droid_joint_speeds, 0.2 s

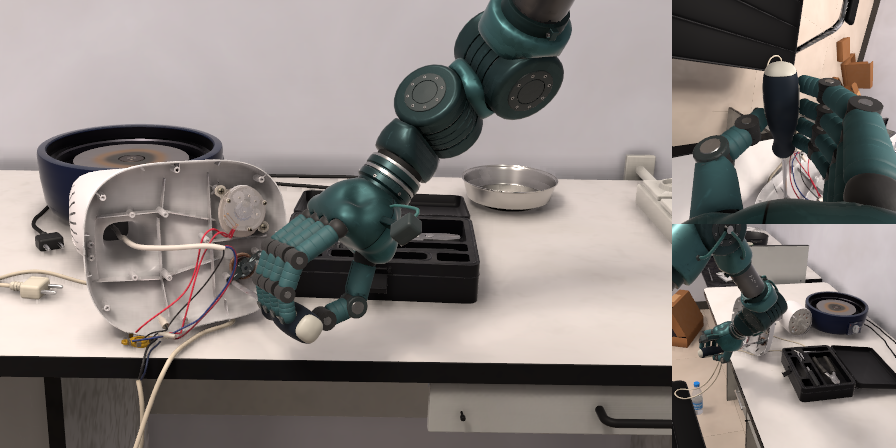R joints -26 46 108 -48 24 -63, 383 435 88, -37 58 -73, -20 72 67, 24, tips 0 -24 145, 35 19 146, 12 19 146, -12 18 146, -35 15 146. Camera -571 403 510, 94 -1 -33, 0 -100 2

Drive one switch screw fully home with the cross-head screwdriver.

[0.20, 0.19, 0.06, -0.41, -0.23, -0.15, 0.93, 0.000, 0.000, 0.000, 0.000, 0.000, 0.000, 0.000, 0.000, 0.000, 0.000, 0.000, 0.000, 0.000, 0.000, 0.000]
